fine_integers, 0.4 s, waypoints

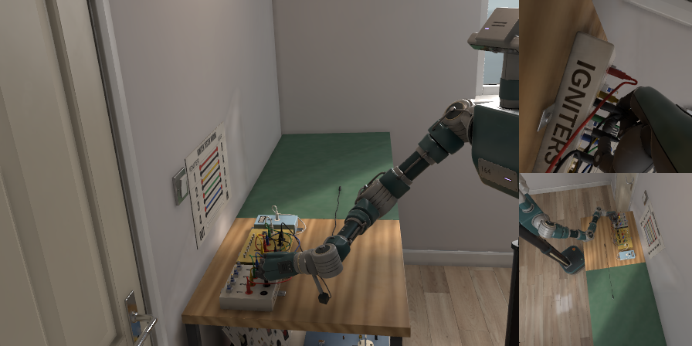R 669 -258 69, 7 -93 -35, 100 7 2, 0, tips 17 35 106, 19 55 108, 7 45 64, -10 43 57, -22 41 52. Base. Camera 1065 1003 851, -29 -89 -34, -94 33 -8
66885,-25793,6853,14152,14968,-9579,0,1716,3480,10643,1864,5453,10825,683,4451,6446,-985,4275,5680,-2208,4103,5180,0,0,0

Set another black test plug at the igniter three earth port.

66794,-25725,6055,14132,15003,-9588,0,1917,4994,9830,2165,4057,9925,680,4534,6301,-989,4274,5654,-2189,4199,5155,2,3,1
